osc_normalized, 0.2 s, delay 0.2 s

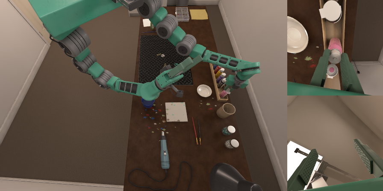R 491 47 593, 31 54 78, -10 83 -54, 86. L 615 459 95, 0 0 -100, 82 57 0, 25. Base. Camera 645 -265 948, -38 24 -89, 60 80 -4

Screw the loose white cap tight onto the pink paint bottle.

[0.083, 0.107, -0.161, -0.314, -0.193, -0.234, -0.65, -0.002, -0.004, -0.015, 0.005, -0.004, -0.612, 1.00, 0.000, 0.000, 0.000]
